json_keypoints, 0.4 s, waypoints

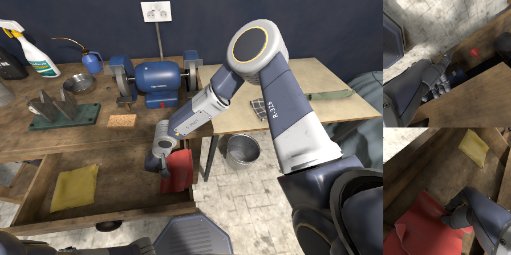R 352 70 794, 1 -32 -95, -1 95 -32, 0, tips 15 35 125, 20 50 125, 5 50 126, -13 48 122, -28 88 110. L 157 435 714, 100 9 1, -1 0 100, 0, tips 64 -96 80, 20 -33 103, 5 -36 101, -8 -31 95, -22 -29 72. Base. Head -8 53. Camera 105 -10 1399, 59 -8 -80, -14 -99 0
{"right": {"points": [351.4, 108.8, 907.3, 352.1, 61.0, 796.8, 352.0, 79.9, 790.4], "thumb": [15.0, 35.2, 125.2], "index": [20.0, 49.8, 125.3], "middle": [4.9, 50.0, 125.8], "ring": [-12.8, 47.6, 121.7], "little": [-28.2, 88.4, 109.5]}, "left": {"points": [37.3, 423.3, 713.4, 156.7, 434.6, 724.0, 156.8, 434.6, 704.0], "thumb": [64.4, -95.6, 79.9], "index": [19.7, -33.4, 102.9], "middle": [5.4, -35.5, 100.6], "ring": [-8.4, -30.7, 95.1], "little": [-22.1, -29.1, 72.4]}, "base": [0.0, 0.0, 0.000], "head": [-0.140, 0.927]}

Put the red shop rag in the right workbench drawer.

{"right": {"points": [350.5, 210.0, 862.8, 351.1, 165.8, 750.8, 351.0, 185.0, 745.0], "thumb": [17.3, 60.8, 115.4], "index": [19.3, 36.0, 119.9], "middle": [5.0, 43.4, 122.5], "ring": [-12.5, 47.2, 122.0], "little": [-27.8, 89.1, 109.6]}, "left": {"points": [37.3, 423.4, 713.2, 156.7, 434.6, 723.9, 156.8, 434.6, 703.9], "thumb": [64.5, -95.5, 79.9], "index": [19.6, -33.3, 102.9], "middle": [5.4, -35.4, 100.5], "ring": [-8.4, -30.6, 95.0], "little": [-22.2, -29.1, 72.5]}}
